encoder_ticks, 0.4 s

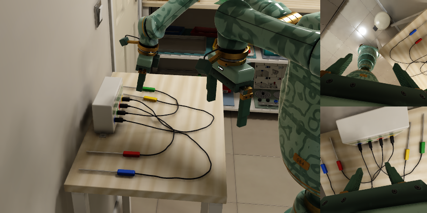R joints -6 110 -13 104 114 -66 65, 386 -541 169, 15 -10 -98, -54 -84 1, 60. L joints 124 7 -96 86 -96 110 -139, 412 -21 364, 0 0 -100, 0 -100 0, 110. Torso joints 401. Base. Camera 924 642 878, -39 -75 -53, -89 46 1
1982,3303,1900,3234,3349,1302,2792,60,3462,2133,952,3022,958,3301,467,110,401,0,0,2048

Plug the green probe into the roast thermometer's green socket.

done
